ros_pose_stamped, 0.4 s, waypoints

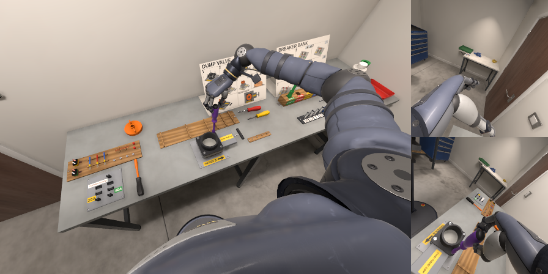R 528 -239 1123, -4 9 -100, -10 99 9, 19, tips 13 30 123, 24 66 125, 6 63 124, -11 43 56, -22 42 51. L 400 405 1463, 74 40 -54, 48 -88 0, 96, tips 15 12 123, 21 -106 124, 4 -106 125, -13 -107 122, -28 -104 102. Base. Head -22 57. Camera 116 -25 1614, 50 -21 -84, -38 -93 0
right_pose: {position: {x: 0.5276, y: -0.2392, z: 1.1234}, orientation: {x: 0.051, y: -0.998, z: -0.045, w: 0.018}}
right_gripper: {position: 0.0193}
right_thumb: {thumb_x: 0.0131, thumb_y: 0.0302, thumb_z: 0.1229}
right_index: {index_x: 0.0243, index_y: 0.0661, index_z: 0.1252}
right_middle: {middle_x: 0.0058, middle_y: 0.0628, middle_z: 0.1242}
right_ring: {ring_x: -0.0105, ring_y: 0.0428, ring_z: 0.0564}
right_little: {little_x: -0.0222, little_y: 0.0416, little_z: 0.0510}
left_pose: {position: {x: 0.3995, y: 0.4053, z: 1.4625}, orientation: {x: -0.851, y: -0.217, z: -0.464, w: 0.118}}
left_gripper: {position: 0.0960}
left_thumb: {thumb_x: 0.0151, thumb_y: 0.0120, thumb_z: 0.1231}
left_index: {index_x: 0.0211, index_y: -0.1057, index_z: 0.1242}
left_middle: {middle_x: 0.0040, middle_y: -0.1062, middle_z: 0.1253}
left_ring: {ring_x: -0.0125, ring_y: -0.1069, ring_z: 0.1215}
left_little: {little_x: -0.0281, little_y: -0.1044, little_z: 0.1022}
base: {forward: 0.0000, left: 0.0000, turn_left: 0.000}
head: {pan: -0.390, tilt: 1.000}

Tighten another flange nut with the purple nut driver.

right_pose: {position: {x: 0.5248, y: -0.2418, z: 1.1174}, orientation: {x: 0.049, y: -0.998, z: -0.040, w: 0.020}}
right_gripper: {position: 0.0050}
right_thumb: {thumb_x: 0.0161, thumb_y: 0.0552, thumb_z: 0.1139}
right_index: {index_x: 0.0215, index_y: 0.0507, index_z: 0.1202}
right_middle: {middle_x: 0.0059, middle_y: 0.0521, middle_z: 0.1196}
right_ring: {ring_x: -0.0098, ring_y: 0.0421, ring_z: 0.0576}
right_little: {little_x: -0.0218, little_y: 0.0416, little_z: 0.0510}
left_pose: {position: {x: 0.3981, y: 0.4038, z: 1.4631}, orientation: {x: -0.850, y: -0.217, z: -0.465, w: 0.119}}
base: {forward: 0.0000, left: 0.0000, turn_left: -0.001}
head: {pan: -0.388, tilt: 0.998}
